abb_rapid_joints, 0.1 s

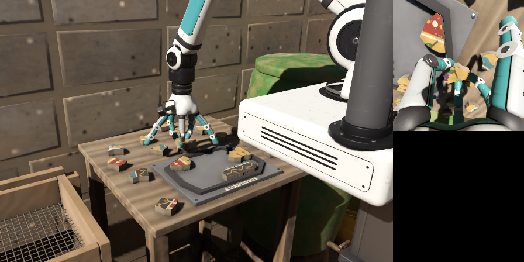R joints -11 42 109 1 29 41, 548 94 67, 0 1 -100, 86 -52 0, 41, tips 0 -29 146, 103 -33 137, 17 23 147, -16 22 146, -102 -33 138. Torso joints 790. Base. Camera -282 618 488, 76 -53 -37, -57 -82 1
MoveAbsJ [-10.6,41.9,109.2,0.9,28.7,40.9], vmax, fine, tool0;
g_MoveTo 40.6;
Set_thumb [0.0,-29.1,146.4];
Set_index [102.5,-33.4,137.5];
Set_middle [16.7,22.7,146.6];
Set_ring [-16.4,22.4,146.5];
Set_little [-101.6,-32.8,137.9];
Set_torso [790.4];
Set_base [0.0,0.0,0.0];

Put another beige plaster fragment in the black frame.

MoveAbsJ [-4.9,39.1,115.3,-0.1,25.7,38.6], vmax, fine, tool0;
g_MoveTo 25.5;
Set_thumb [0.0,-26.3,145.2];
Set_index [102.4,-33.3,137.6];
Set_middle [15.6,20.5,145.3];
Set_ring [-15.6,20.6,145.4];
Set_little [-102.4,-33.0,137.6];
